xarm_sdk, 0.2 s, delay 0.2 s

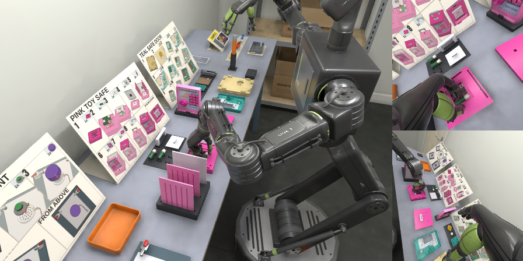R 301 -306 383, 0 1 -100, 92 39 1, 96, tips 15 -12 123, 21 106 124, 4 106 125, -13 107 122, -28 104 102. L 425 62 40, -36 5 -93, -91 19 36, 19, tips 15 -30 124, 23 -64 126, 6 -64 125, -10 -41 64, -22 -39 57. Base. Camera 396 938 880, 5 -77 -64, -100 -7 -1
right.set_servo_cartesian([301.2, -305.9, 382.6, 179.6, -0.2, 112.9])
right.set_gripper_position(850)
right.move_thumb(15.0, -12.0, 123.1)
right.move_index(21.1, 105.7, 124.2)
right.move_middle(4.0, 106.3, 125.3)
right.move_ring(-12.5, 106.7, 121.6)
right.move_little(-28.1, 104.4, 102.2)
left.set_servo_cartesian([424.9, 61.7, 40.2, 158.8, -1.2, -101.1])
left.set_gripper_position(169)
left.move_thumb(15.0, -29.8, 124.4)
left.move_index(23.4, -63.7, 125.5)
left.move_middle(6.2, -64.1, 125.2)
left.move_ring(-9.9, -40.7, 63.6)
left.move_little(-21.6, -38.9, 57.5)
base.move(0.0, 0.0, 0.0)

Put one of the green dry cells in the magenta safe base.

right.set_servo_cartesian([301.0, -306.2, 382.6, 179.6, -0.2, 112.9])
left.set_servo_cartesian([410.0, 61.0, 44.0, 158.5, 0.3, -101.1])
left.set_gripper_position(168)
left.move_thumb(15.1, -29.7, 124.4)
left.move_index(23.1, -64.3, 125.6)
left.move_middle(6.0, -63.2, 125.2)
left.move_ring(-9.9, -40.7, 65.5)
left.move_little(-21.5, -38.8, 58.9)
base.move(0.0, -0.1, 0.0)
